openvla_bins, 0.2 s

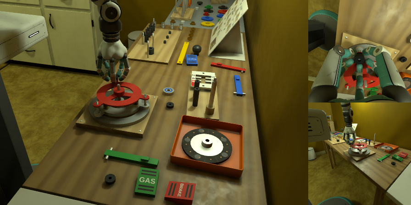R -153 -99 1043, -2 83 56, 65 44 -62, 35, tips 0 -26 146, 24 -8 146, 15 21 146, -15 21 146, -25 -8 146. Camera 613, 2 -82 -56

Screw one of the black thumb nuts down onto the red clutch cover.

128 128 128 130 61 82 57 128 128 128 128 128 128 128 128 128 128 128 128 128 128 128
